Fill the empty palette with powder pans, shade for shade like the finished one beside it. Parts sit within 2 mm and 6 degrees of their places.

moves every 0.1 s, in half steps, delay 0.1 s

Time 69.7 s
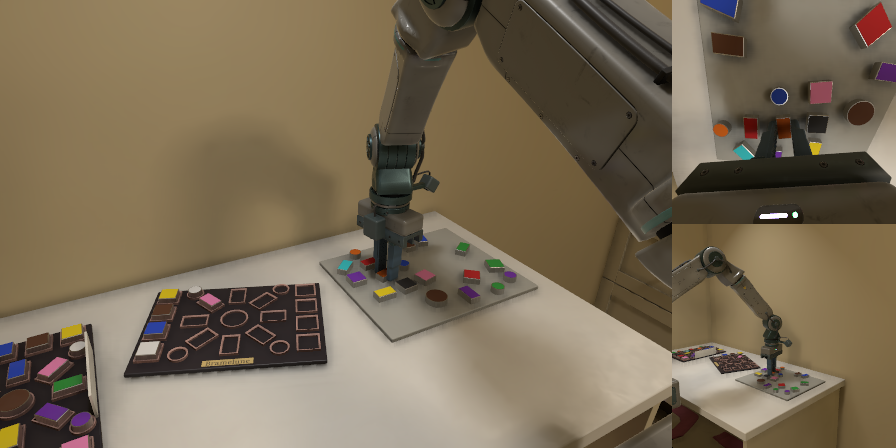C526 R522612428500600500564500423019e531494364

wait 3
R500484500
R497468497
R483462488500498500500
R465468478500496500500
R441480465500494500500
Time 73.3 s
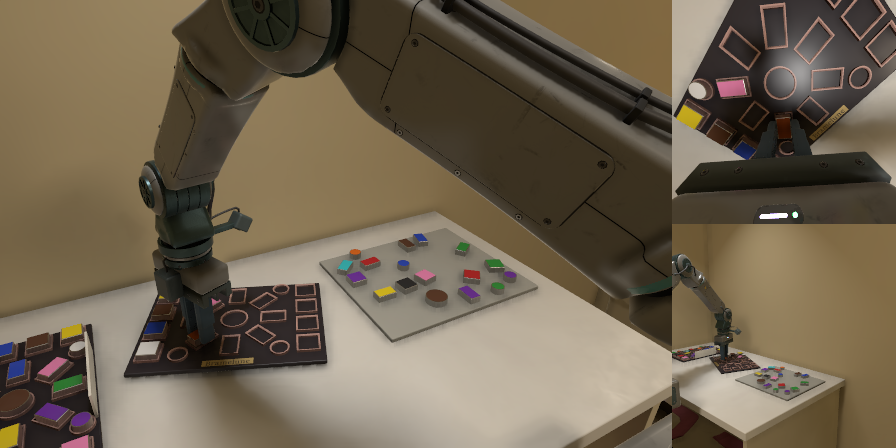C526 R451612387500600500577500437019e497498336

R500506500
hold
hold
R500502500500500500510
hold
hold
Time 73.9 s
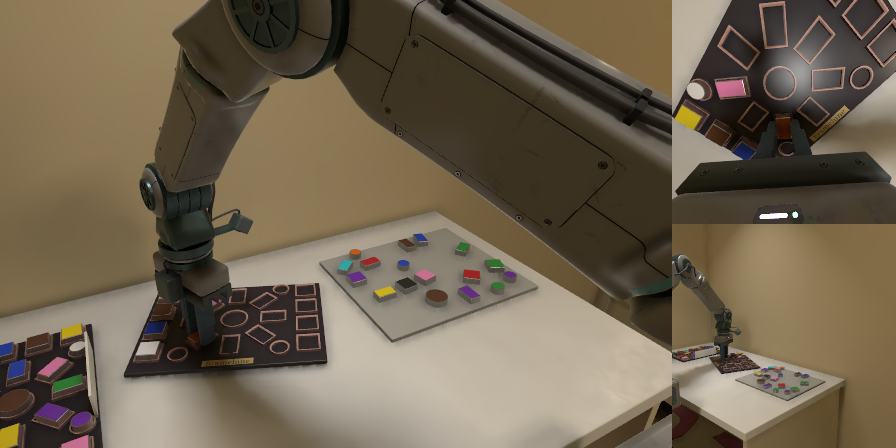C526 R451612387500600500577500437029e496499336

hold
hold
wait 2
R500482500
R504468501
R521466504500494500500
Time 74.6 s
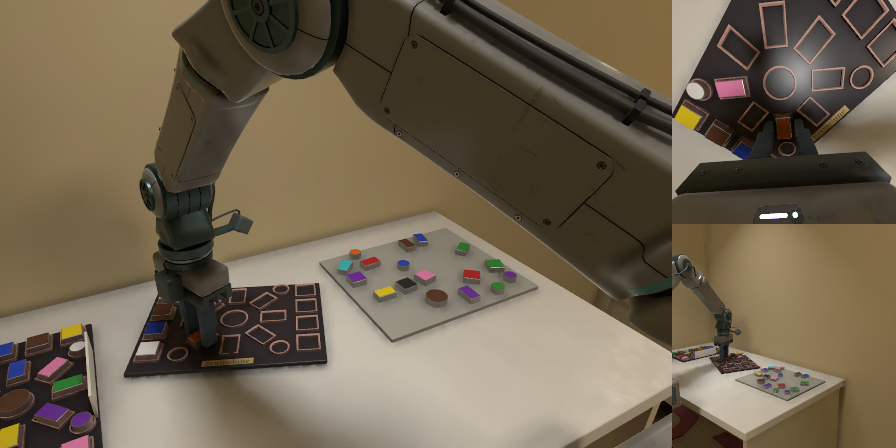C526 R450610387500600500577500437029e497497335

R544474510500490500500
R568484521500486500500
R587494524500484500500
R602500527500482500500
R607498527500482500500
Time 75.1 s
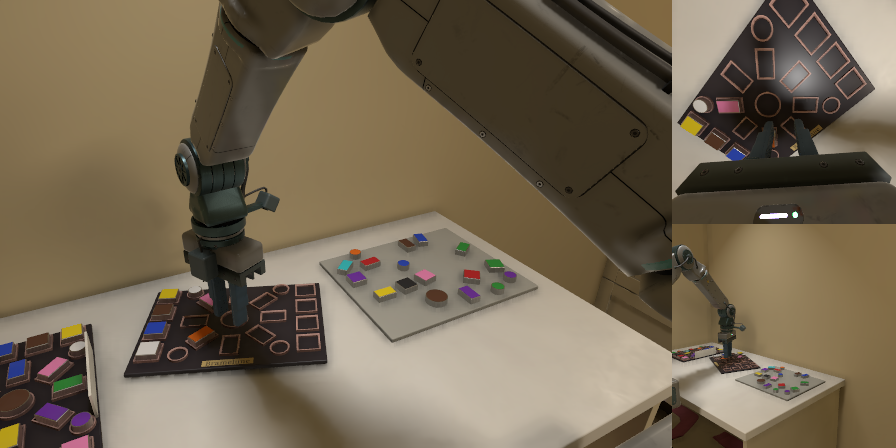C526 R467605391500600500584500446029e508487339

R609498528500482500500
R609500528500482500500
R609500528500484500500
R609498528500484500500
R607498529500482500500
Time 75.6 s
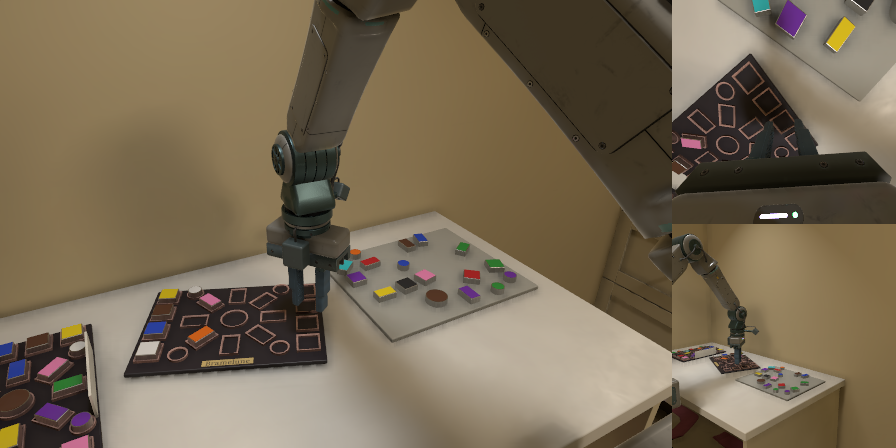C526 R496605398500600500592500460029e523480347

R607500529500482500500
R609500528500482500500
R609500528500484500500
R609500531500484500500
R607500530500482500500
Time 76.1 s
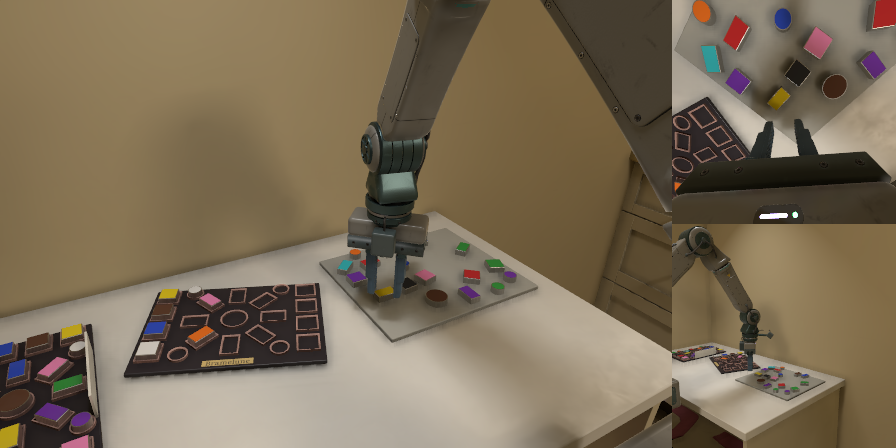C526 R525605406500600500597501475029e541477354

R607500530500482500500
R609500528500484500500
R609504528500484500500
R604506529500484500500
R590510526501484499500
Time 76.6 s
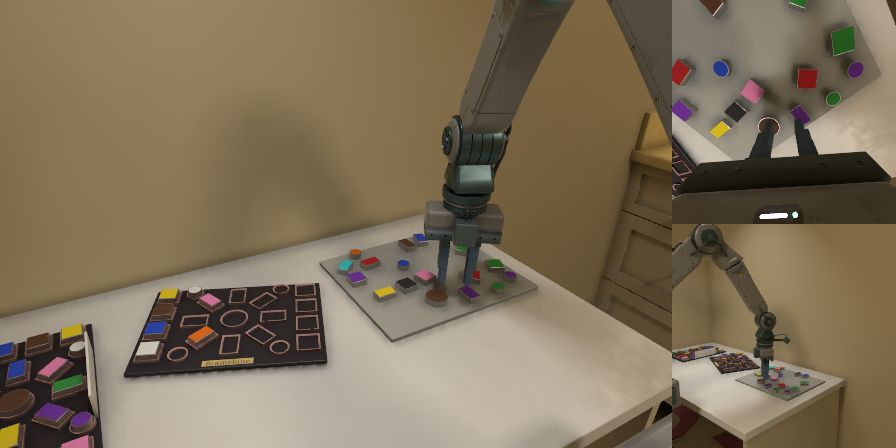C526 R554606413499600500600501491029e559478360

R571514518501486499500
R544512510500490500500
R524506507
R510504502500498500500
R503502500
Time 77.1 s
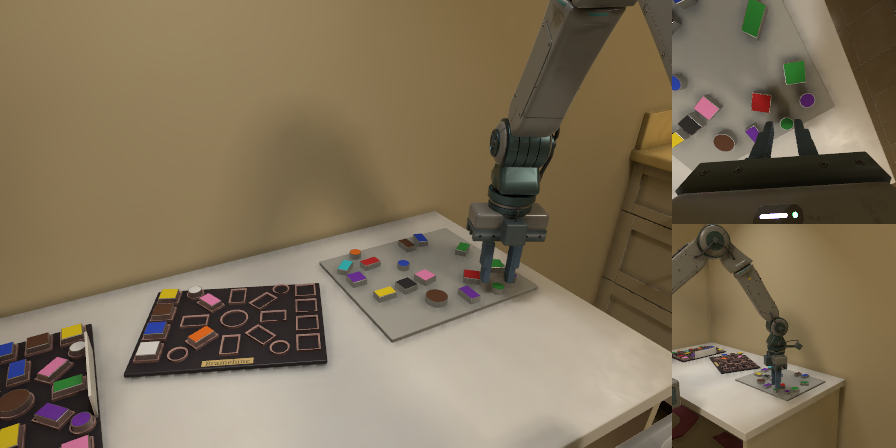C526 R568608417500600500600500500029e566480363

hold
hold
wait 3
R500510497
R503518494
R501518496
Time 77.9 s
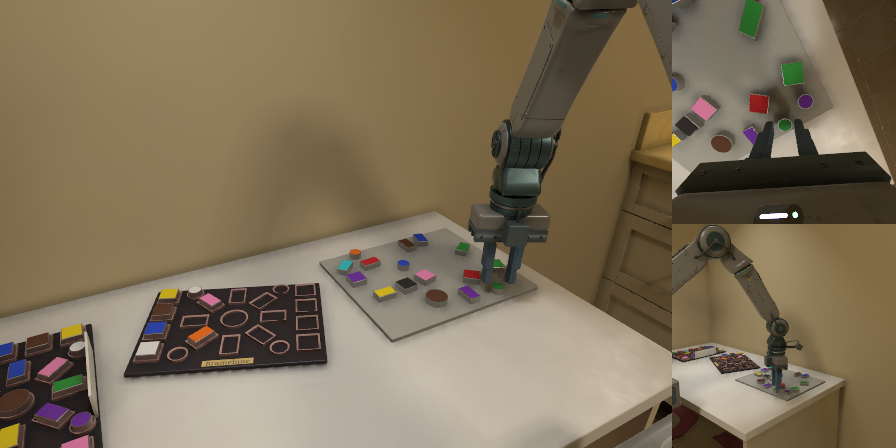C526 R568610416500600500600500500029e566481364

R501512499
R500508500
hold
hold
R500498500500500500486
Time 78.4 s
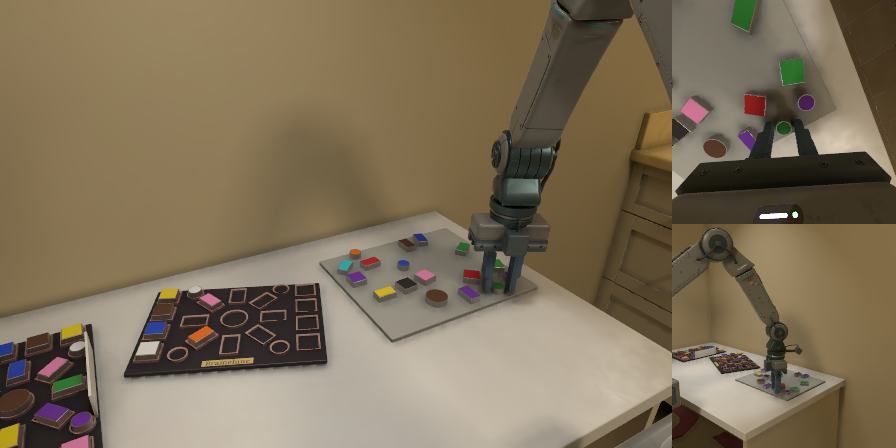C526 R568612416500600500600500500029e566482365

R500500500
hold
hold
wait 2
R500482500
R496466499
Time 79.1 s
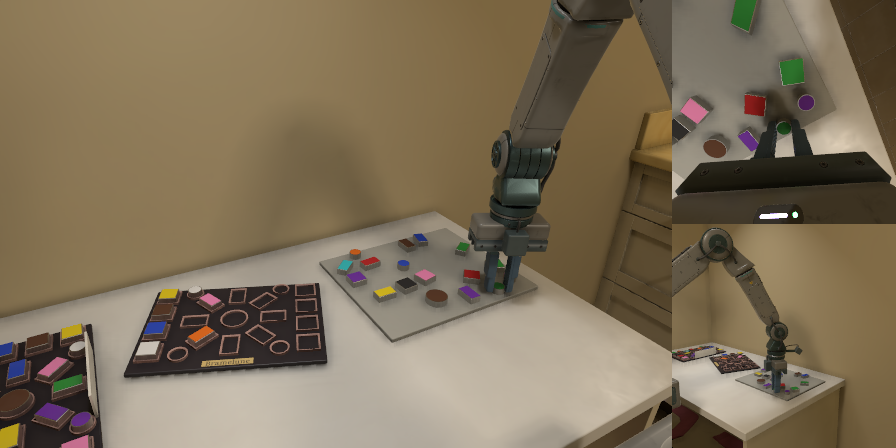C526 R568612416500600500600500500021e566482364

R480460494
R459468487
R435480479
R415492474
R403498469
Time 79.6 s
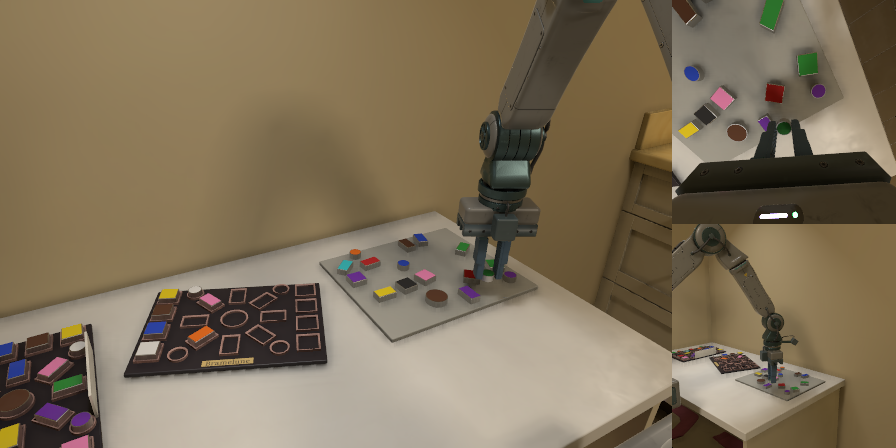C526 R558604413500600500600500500021e559476359

R397500466
R397500466
R396500468
R396500468
R396500468
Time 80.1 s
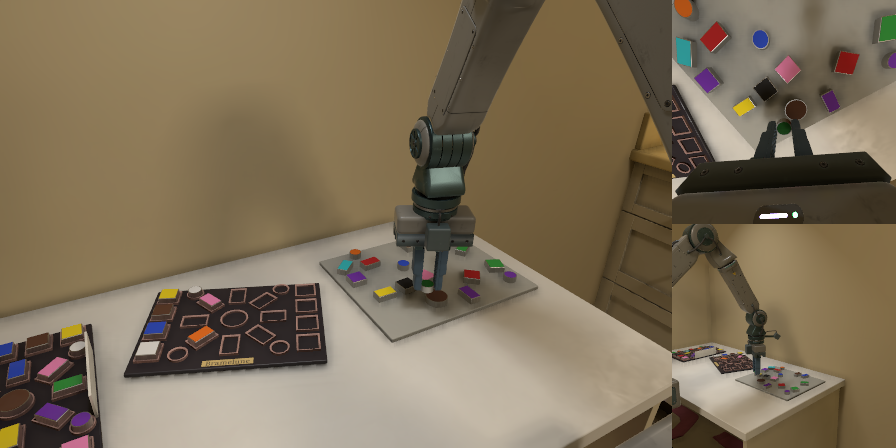C526 R530604405500600500600500500021e543475353

R396500468
R396500468
R396500468
R397500466
R397500466
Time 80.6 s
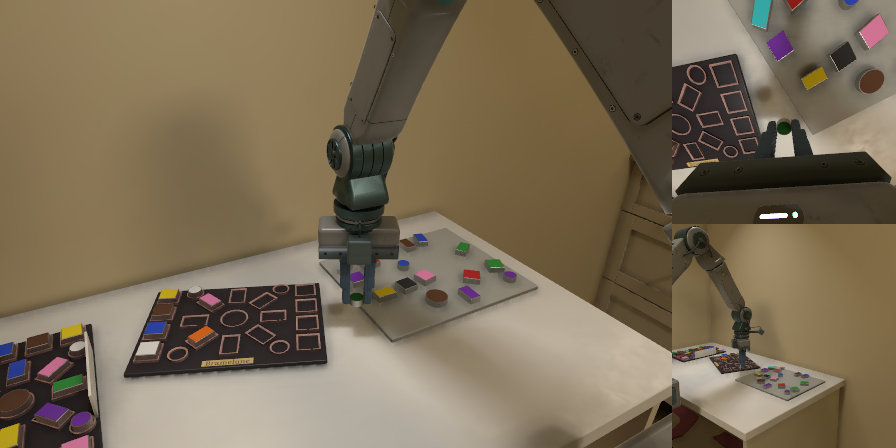C526 R502604396499600500600501500021e527478347

R396500468500500500500
R397500469
R397500469
R397502466
R396502468
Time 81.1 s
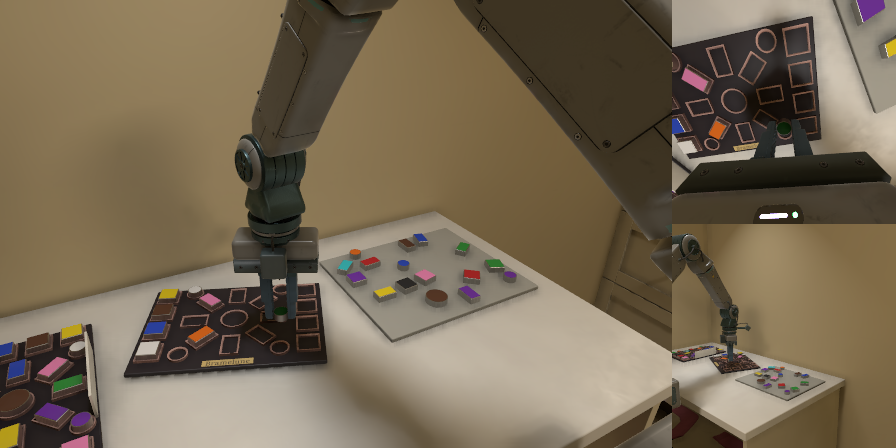C526 R474604388500600500600500500021e513483340

R396504468
R400506469
R415510474500500500500
R432512479
R458510488
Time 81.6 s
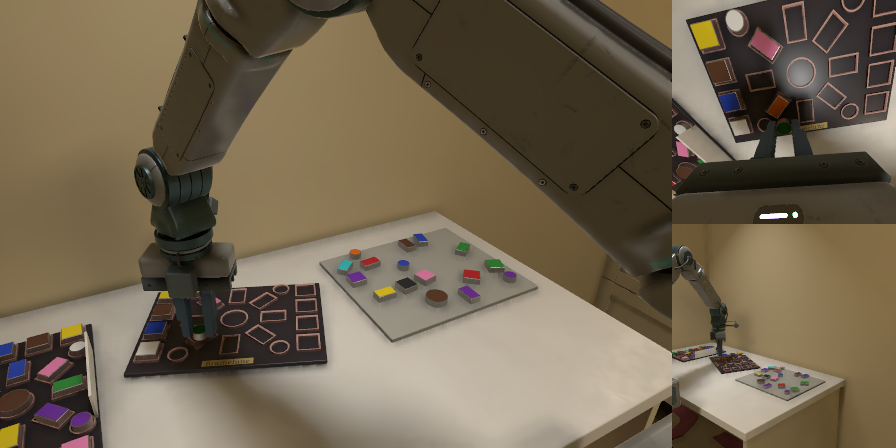C526 R449606380500600500600500500021e500493335

R477506494
R490502498
hold
hold
hold
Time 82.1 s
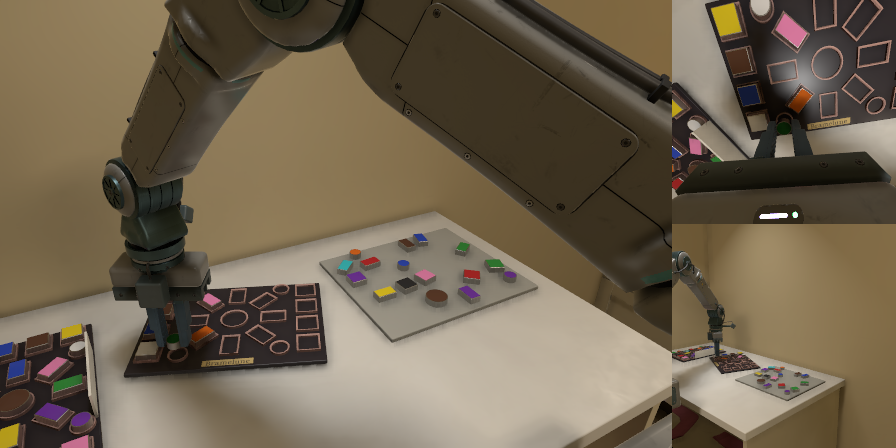C526 R444607379500600500600500500021e499495335

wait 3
R501510499
R501520499
R501522499
R501516501
R501512501
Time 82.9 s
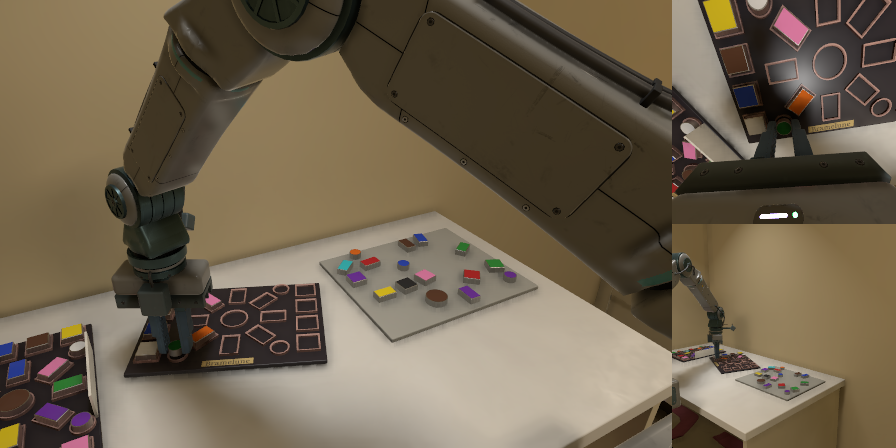C526 R444611379500600500600500501021e498497336

R500510500
hold
hold
R500502500499500499510
R500502500499500499508
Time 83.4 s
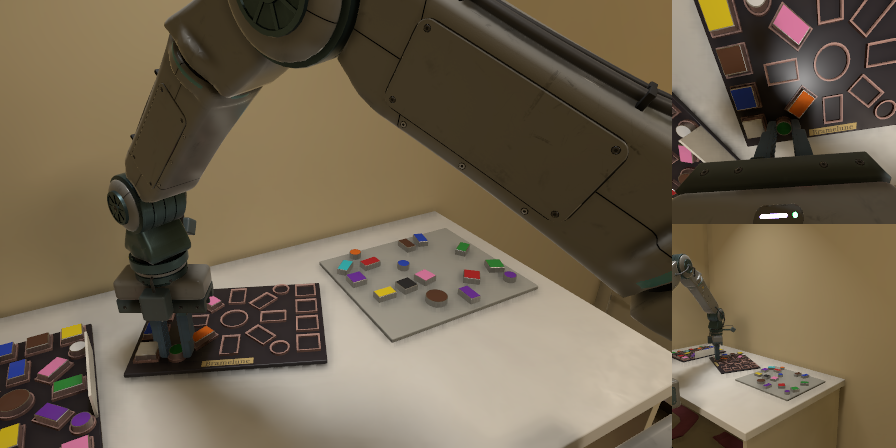C526 R444612379500600500600500501021e497498336

R500500500500500500500
R503500500
hold
hold
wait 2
R500484500
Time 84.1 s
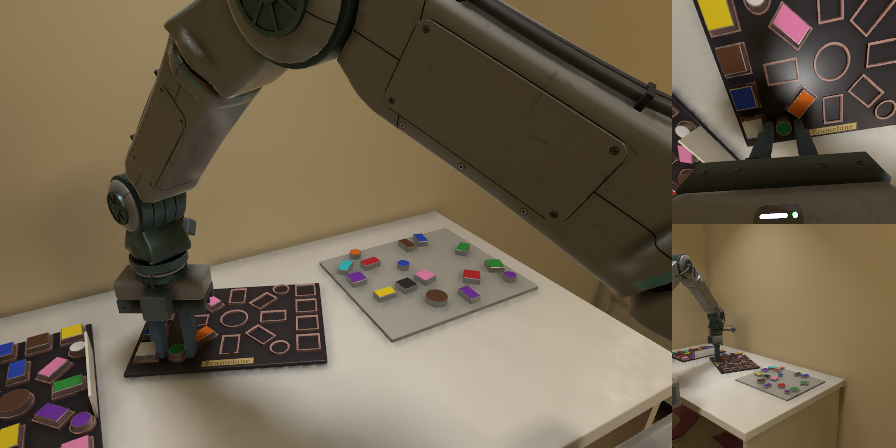C526 R444612379500600500600500501029e497498336

R503470503500502500500
R515466513500510500500
R532474527500518500514
R552486544500524500500
R569494556500528500500
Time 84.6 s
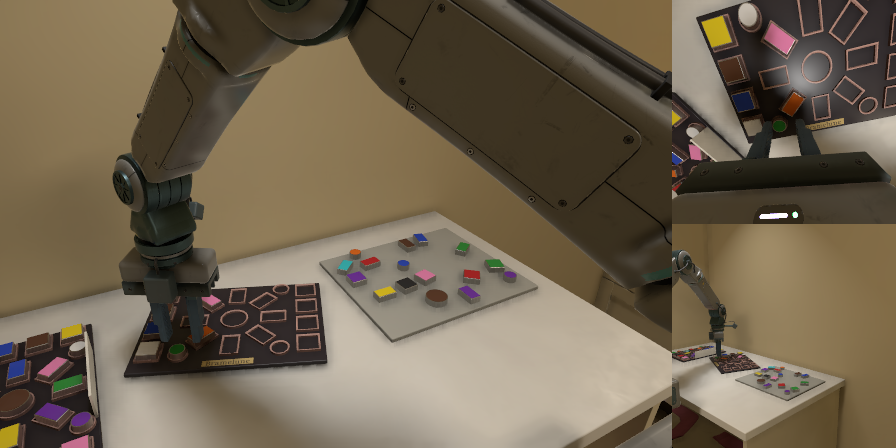C526 R449606382500600500600500491043e502493337

R577498565500530500500
R580500567500532500500
R581500569499532499500
R584500569500530500500
R584500569500530500500
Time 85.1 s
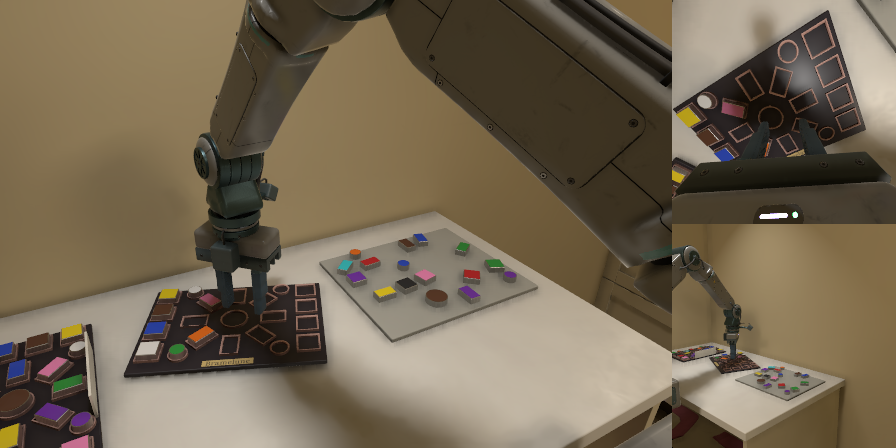C526 R470605400500600500593500464043e510491346

R581500569500532500500
R581500569501532499500
R581500569500530500500
R584500569500530500500
R584500569500532500500
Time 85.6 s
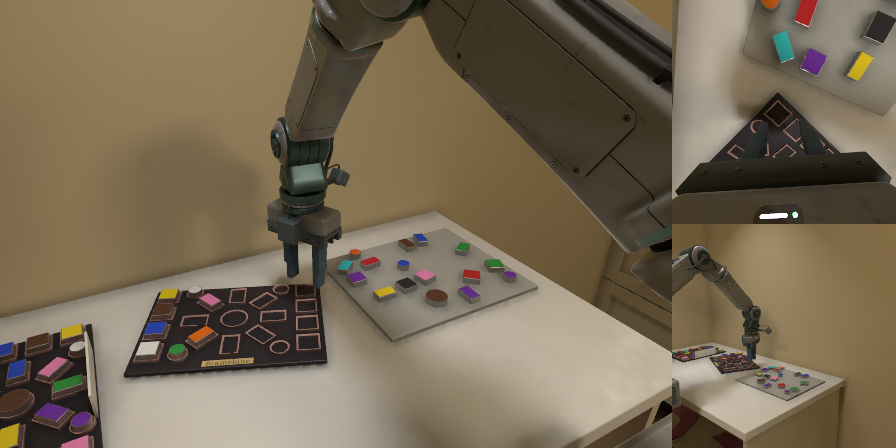C526 R492605418500600500579500439043e519492355

R581500569500532500500
R583500570500530500500
R583502570500530500500
R584502569500532500500
R581500569501532499500
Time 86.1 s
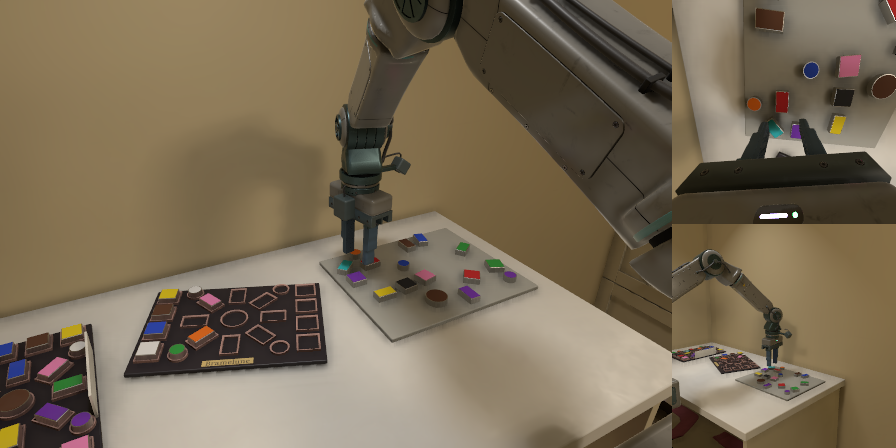C526 R514605436499600500558500419043e529498366

R581502569500530500500
R584504569500530500500
R583508567500530500500
R569510556500528500500
R553514546501524499500
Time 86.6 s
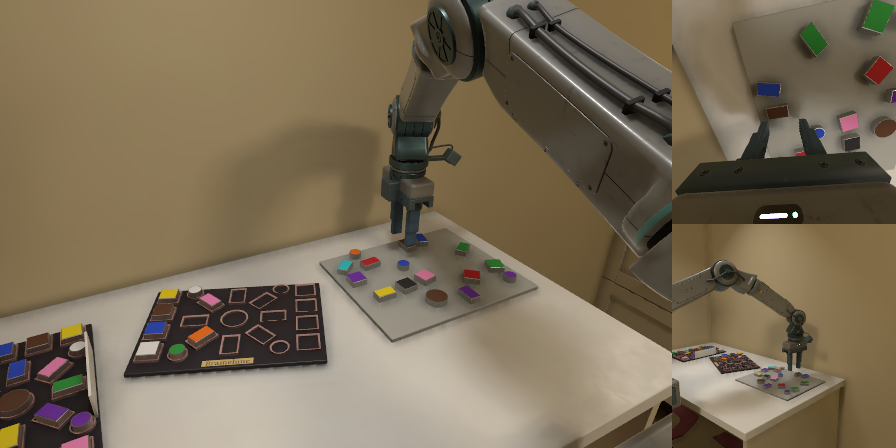C526 R536606454500600500533500406043e540510376

R534510529501516499500
R518508516500510500500
hold
R503502503
hold
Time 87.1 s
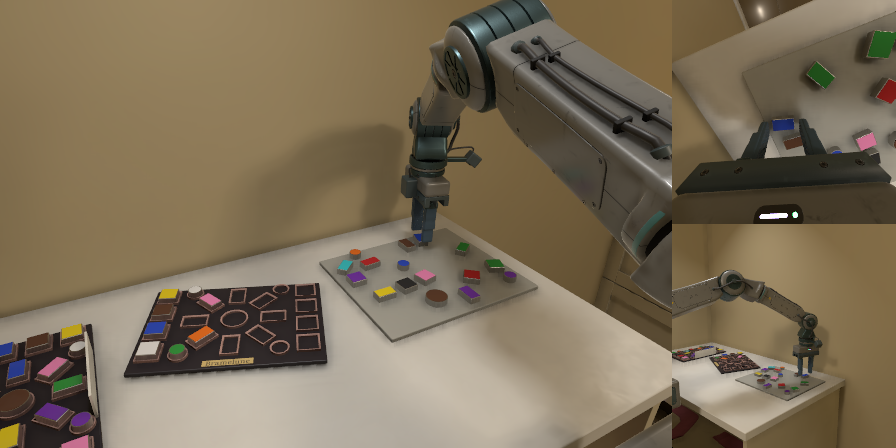C526 R543609460500600500523500403043e542515379

hold
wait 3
R500506500
R500514500
R500518500
R500514500
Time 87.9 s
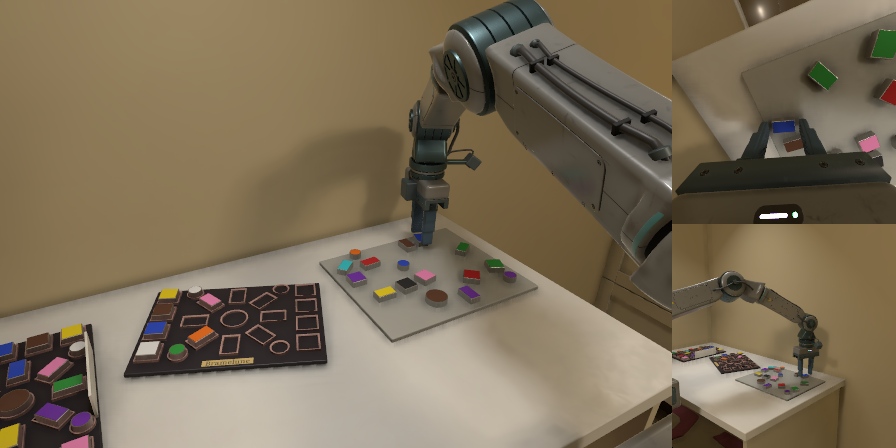C526 R543611460500600500523500403043e542516380

hold
hold
R500500500500500500485
hold
hold
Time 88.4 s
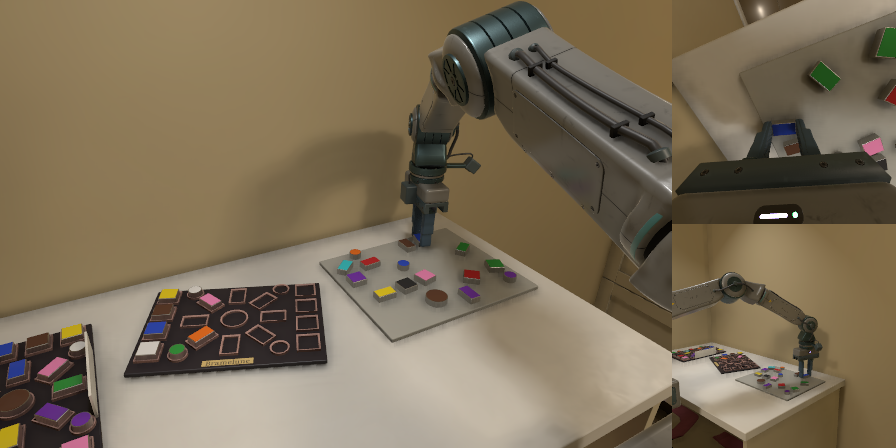C526 R543612460500600500523500403033e542517380

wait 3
R500484500
R496468499500498500500
R482462490500490500500
R466468477500480500500
R444480463500470500500
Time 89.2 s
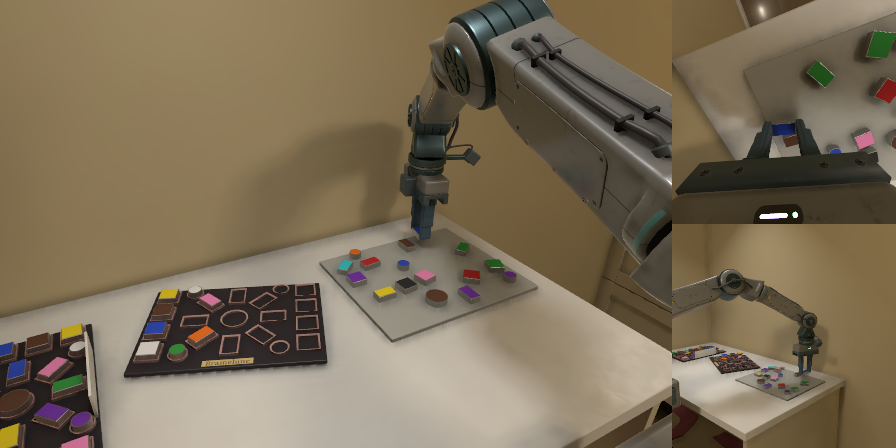C526 R540606458500600500528500404033e541511377

R424490451500466500500
R414498444500464500500
R412498441500464500500
R412498441500464500500
R410500442500464500500
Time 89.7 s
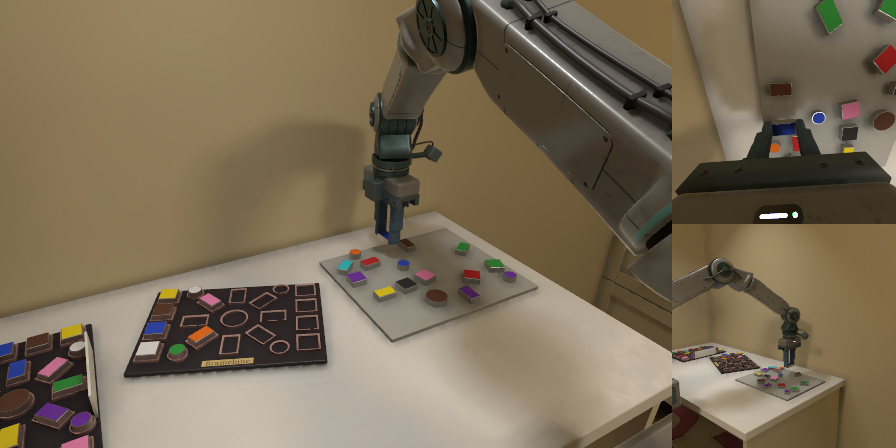C526 R520604445500600500556500417033e530501368

R409500441500464500500
R410498440500464500500
R410500440499464501500
R410500442499464501500
R413500442500464500500
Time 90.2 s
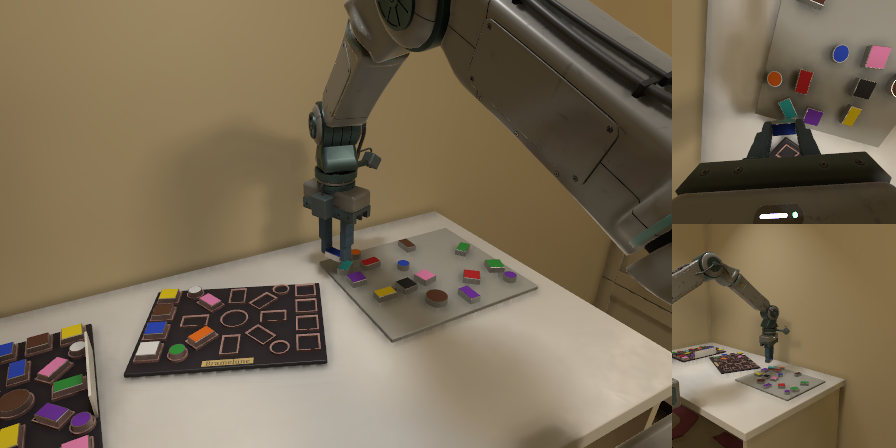C526 R495604429500600500580500441033e520497360

R412500441500464500500
R412500441500464500500
R410500442500464500500
R410500442500464500500
R410500440500464500500
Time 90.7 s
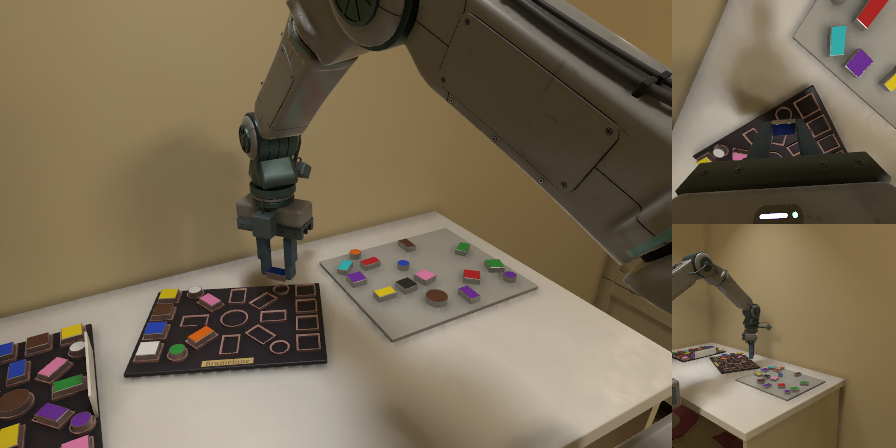C526 R471604414500600500596500470033e510497352

R412504441499464501500
R414506444500464503500
R426510452501466501500
R442510461500472500500
R462510476500482500500
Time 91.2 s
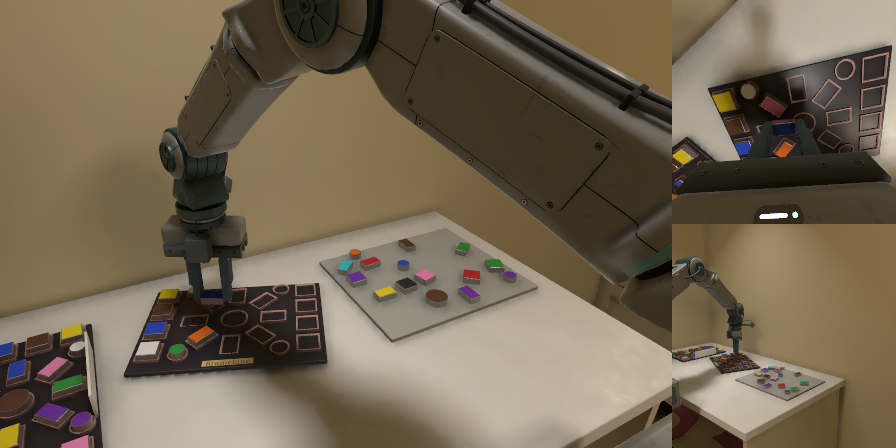C526 R449606400500600500600500503033e502502346

R480506488500490500500
R492504494
R499500499499498501500
hold
hold
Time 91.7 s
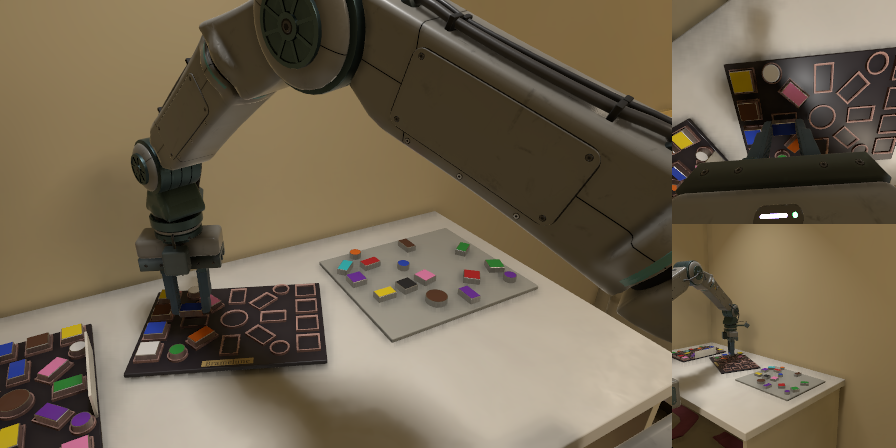C526 R445607397500600500600500510033e501504346

hold
hold
R500500500
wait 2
R500510500
R501520499
R500522500
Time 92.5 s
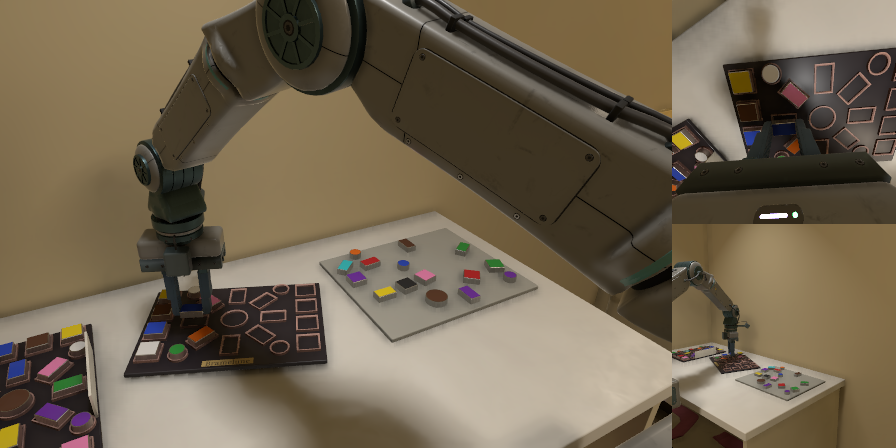C526 R445609397500600500600500510033e500505346

R500516500
R500512500
R501508499
R500506500
hold
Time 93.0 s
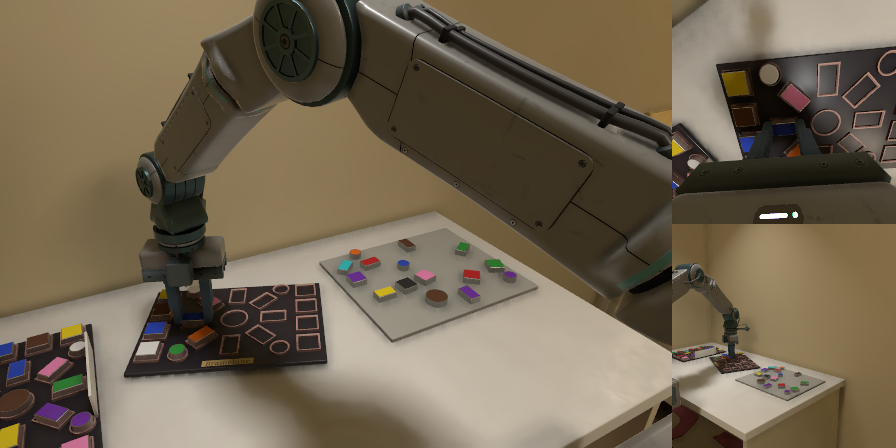C526 R445612397500600500600500510033e500506347

hold
R500502500500500500510
R500500500
hold
hold
hold
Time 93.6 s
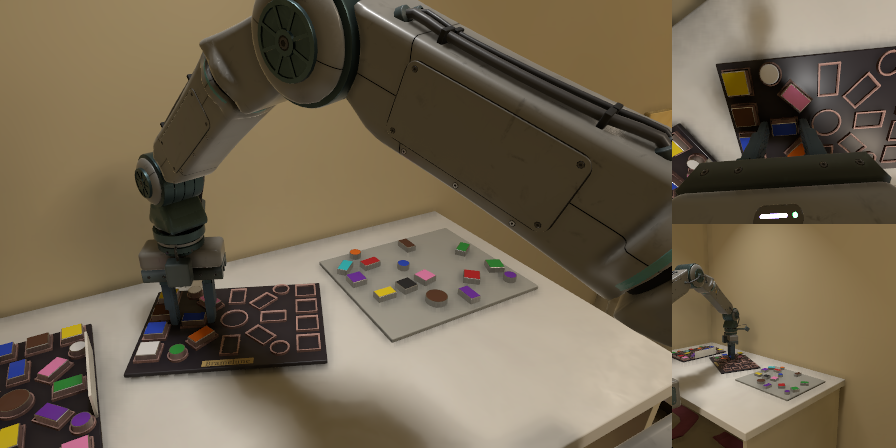C526 R445612397500600500600500510043e499506346

hold
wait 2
R500484500
R504470501
R520466509500504500500
R539474517500508500485
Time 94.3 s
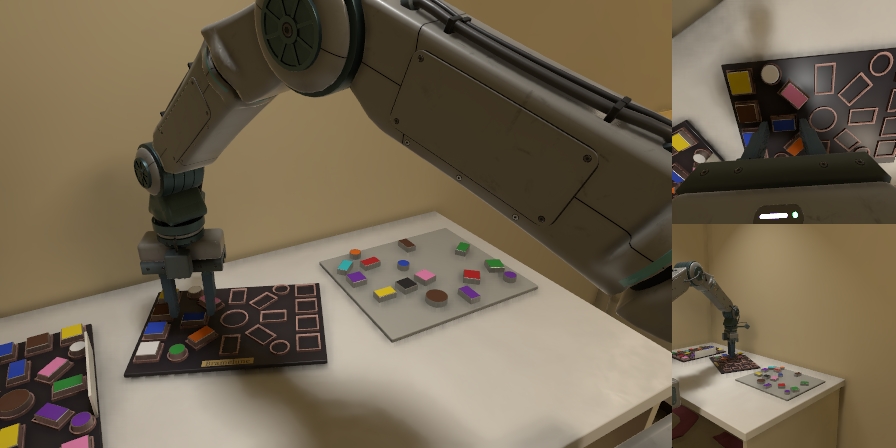C526 R447607398500600500600500509043e501503346

R562484529500510500500
R580494536500512500500
R591498542500514500500
R596500546500514500500
R598500546500514500500
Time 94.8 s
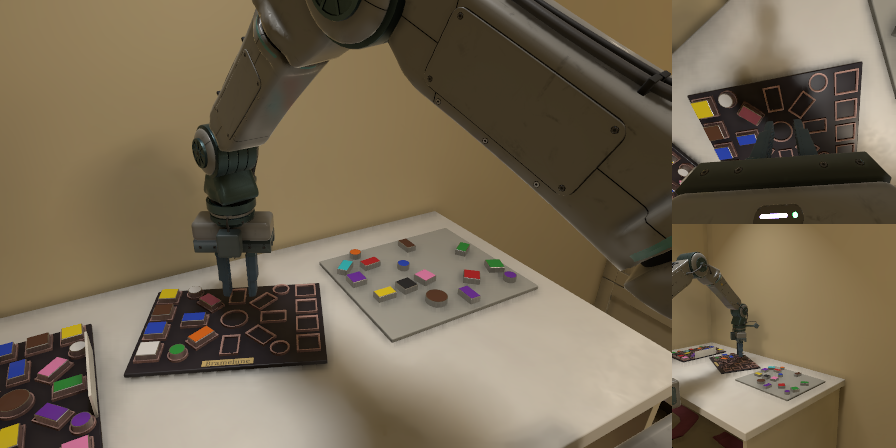C526 R465605406499600500600501499028e509496349

R598500546500514500500
R597500545500514500500
R597500545501514499500
R597500545500514497500
R597500545499514499500
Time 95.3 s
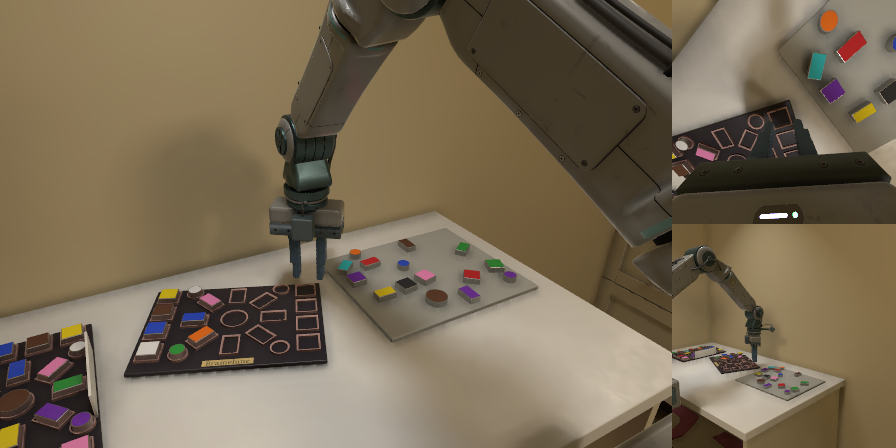C526 R494605419500600500599500484028e523491358

R598500546500514500500
R598498546500514500500
R596498546500514500500
R596500546500514500500
R597500545500514500500
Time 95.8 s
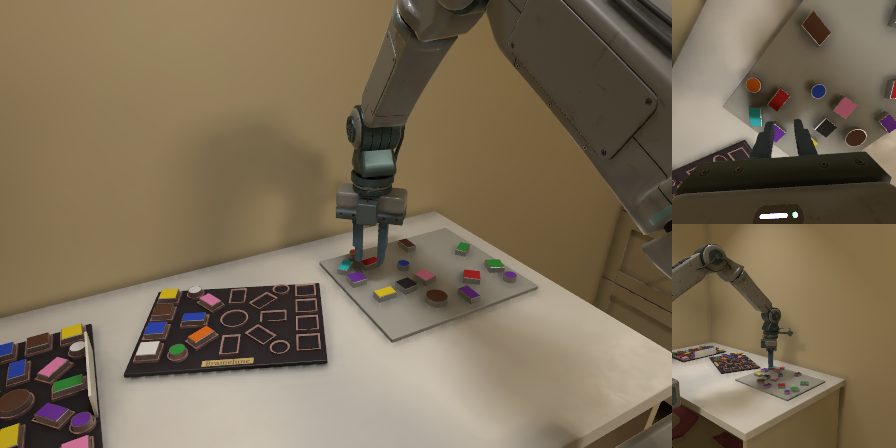C526 R520605431500600500596500472028e536491365

R597500545500514500500
R598502546500514500500
R598502546500514500500
R598504546500514500500
R594508545500512500500
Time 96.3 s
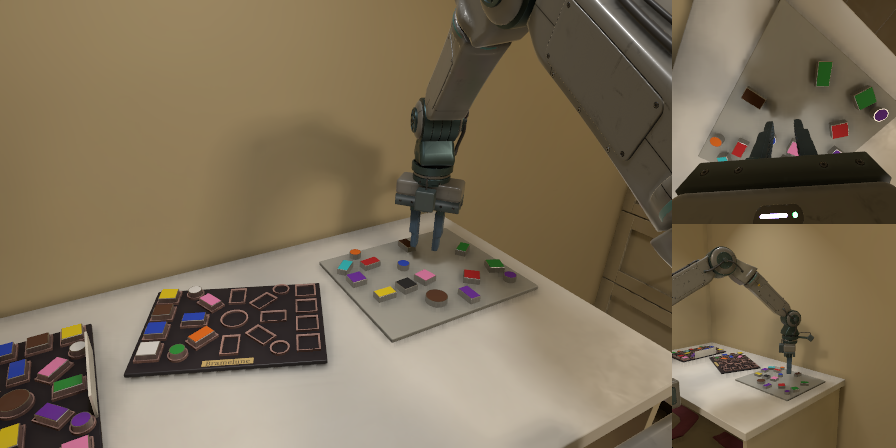C526 R546605443500600500591500459028e549496372

R582512538500512500500
R563512528501510499500
R539510517501508499500
R521508510
hold
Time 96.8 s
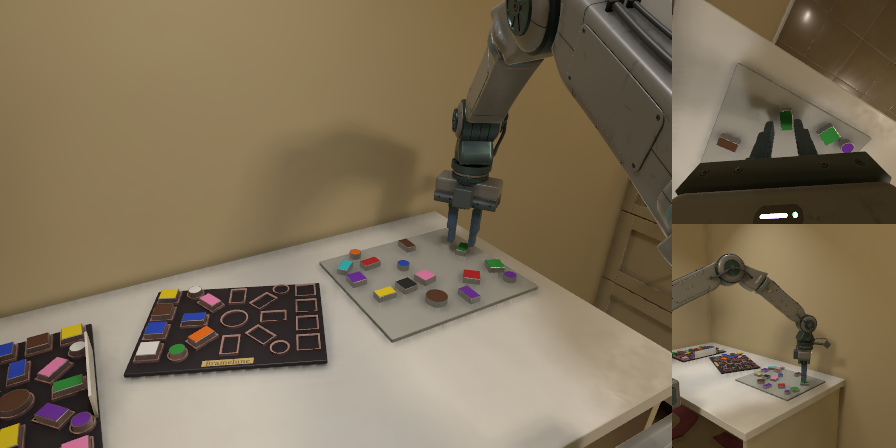C526 R561608450500600500588500452028e556502377

R503500503
hold
hold
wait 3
R500510497
R501518496
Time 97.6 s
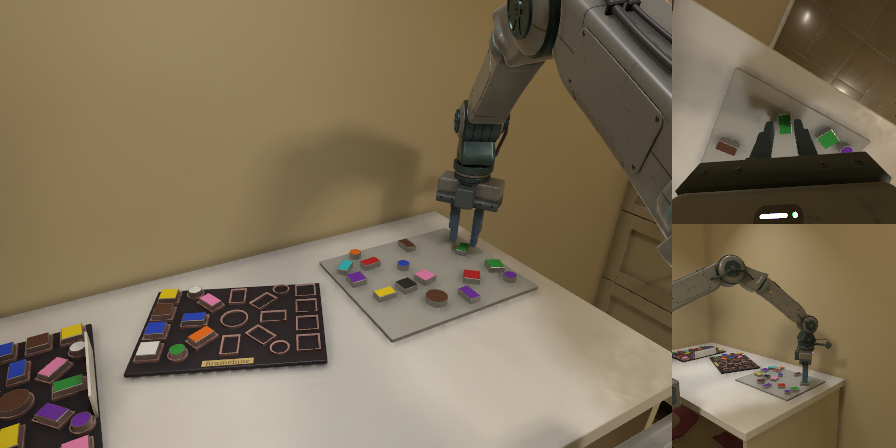C526 R561608450500600500588500452028e557502377

R500518497
R500512500
R500506500
hold
R500500500500498500486
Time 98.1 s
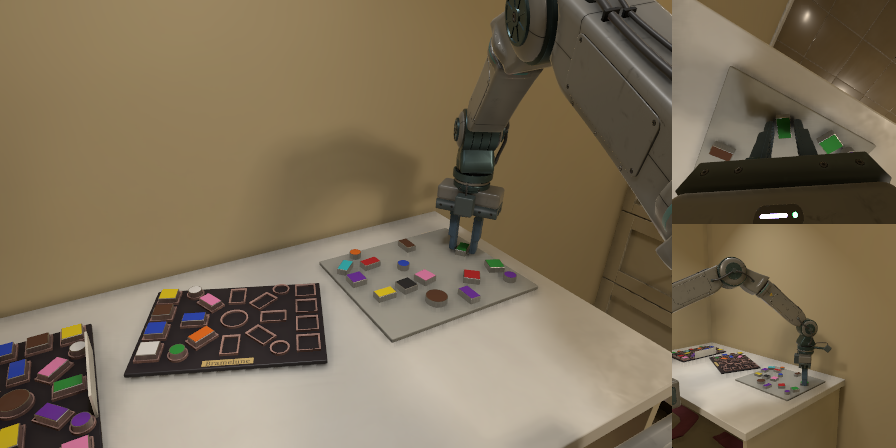C526 R562612450500600500588500452028e557504378

hold
hold
hold
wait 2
R500484500
R497466500
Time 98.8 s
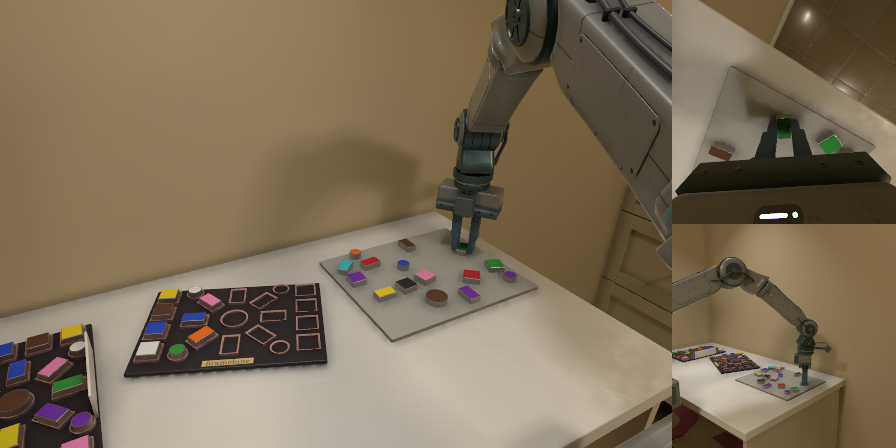C526 R562611450500600500588500453019e557503377

R482460493500496500500
R459468484500490500500
R432480477500486500500
R413492468500484500500
R401498462500484500500
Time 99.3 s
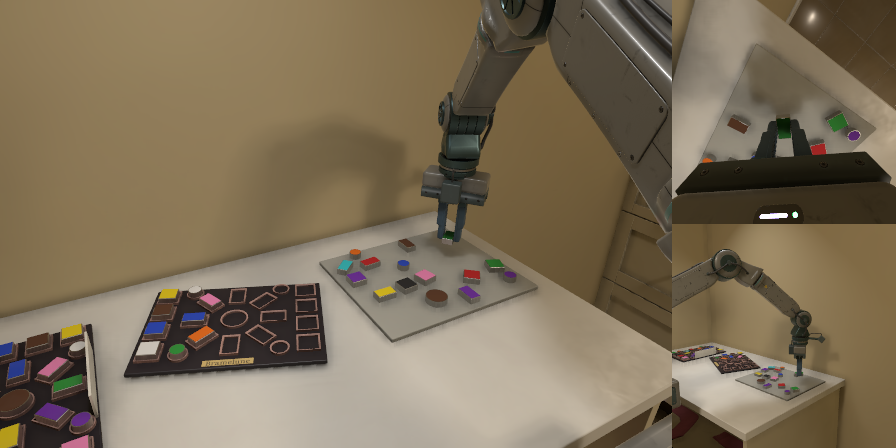C526 R549604445500600500592500461019e550496373

R396500462500484500500
R396500462500484500500
R394500461499484501500
R394500461499484501500
R396500462500484500500
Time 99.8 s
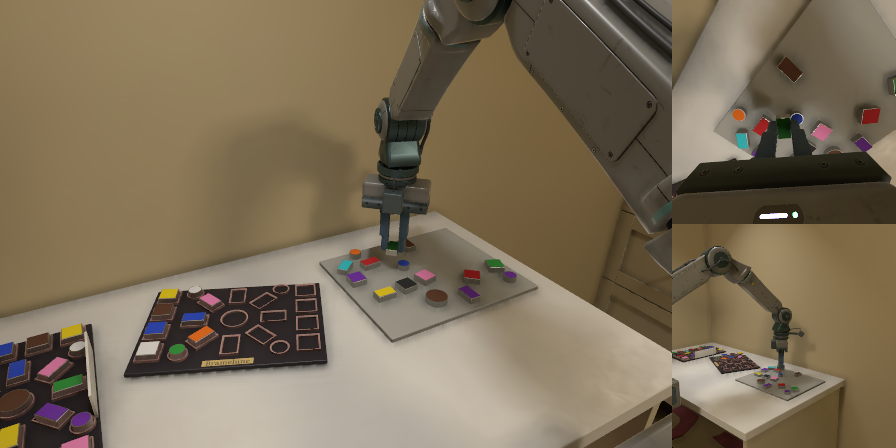C526 R520604435500600500597500476019e537493367

R396500462500484500500
R394498461500484500500
R394500461500484500500
R396500462500484500500
R396500462500484500500
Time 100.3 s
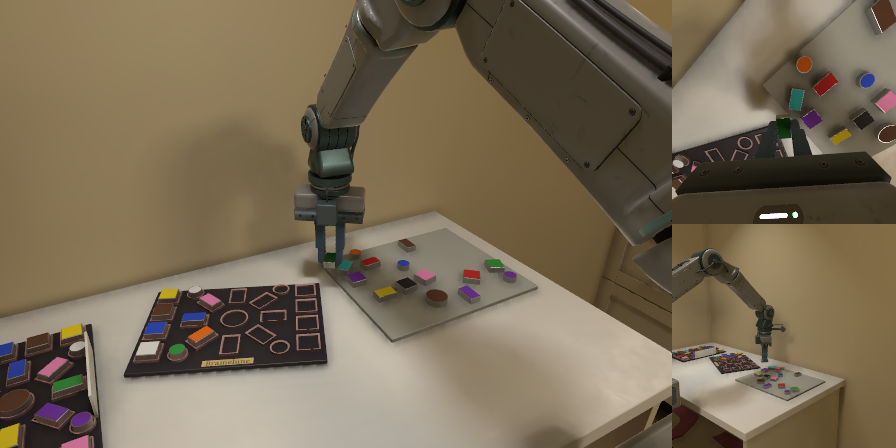C526 R492604425500600500600500490019e523495360

R396502462500482500500
R396504462500482500500
R399506462499484501500
R413508468500486503500
R432512477501488501500
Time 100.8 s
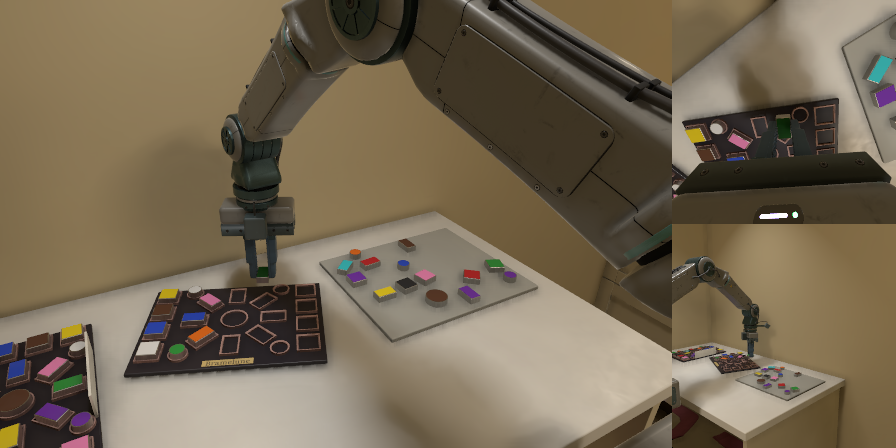C526 R465605416500600500600500505019e511502356

R458510485500492500500
R477508491500496500500
R492502497
hold
hold
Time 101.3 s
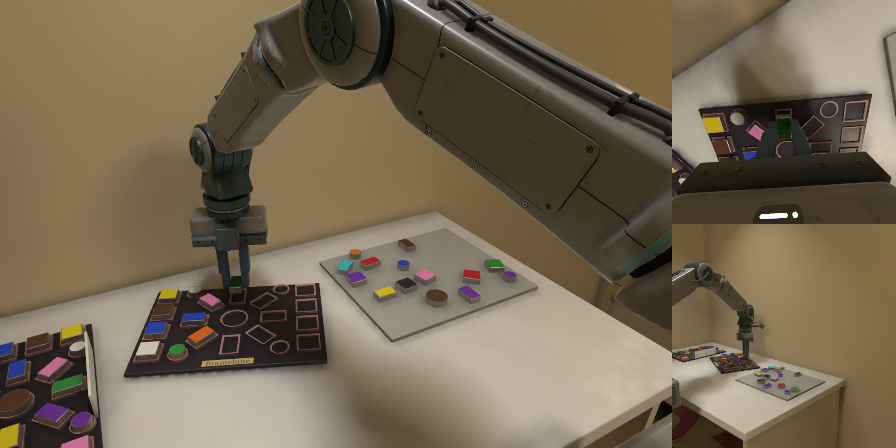C526 R459607413500600500600500509019e508505355

R500500500
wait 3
R501512499
R501520499
R501522499
R500516500
R500512500
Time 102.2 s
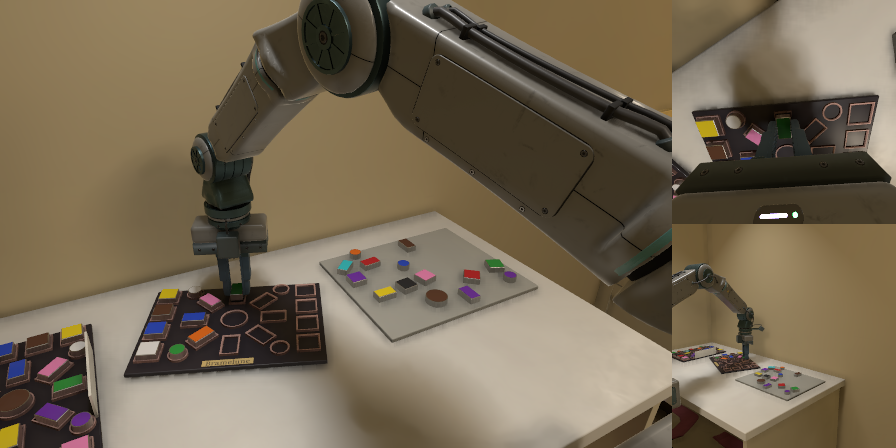C526 R459611413500600500600500509019e507507355

R500508500
R500504500
hold
hold
R500502500500498500510
hold
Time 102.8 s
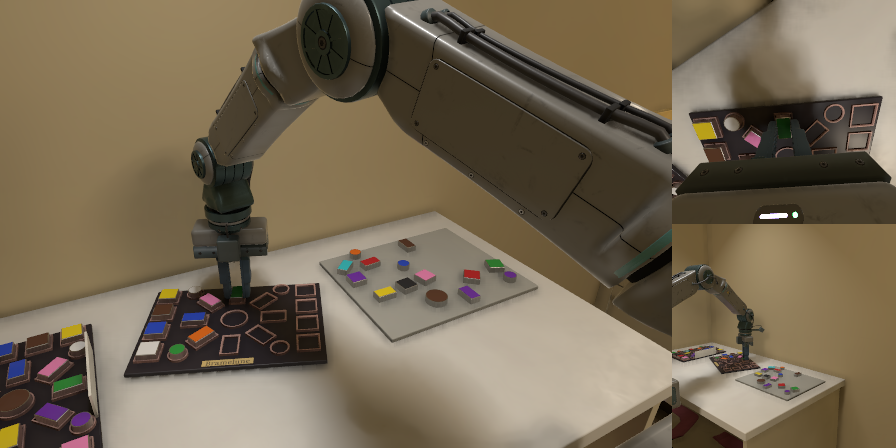C526 R459612413500600500600500510029e507508355

R500500500500500500500
hold
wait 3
R500484500
R503468500
R521464499500498500500
